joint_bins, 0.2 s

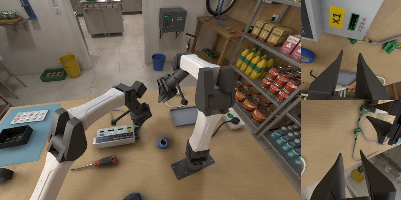R joints -13 7 97 69 53 -18, 359 -274 142, 21 56 -80, -19 83 53, 33. L joints 55 48 54 60 74 -41, 336 -133 48, -6 -41 -91, 99 -15 1, 29. Camera -84 -30 648, 66 -26 -70, -37 -93 0

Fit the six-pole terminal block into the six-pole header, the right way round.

128 128 128 128 128 128 111 125 142 104 150 117 93 82
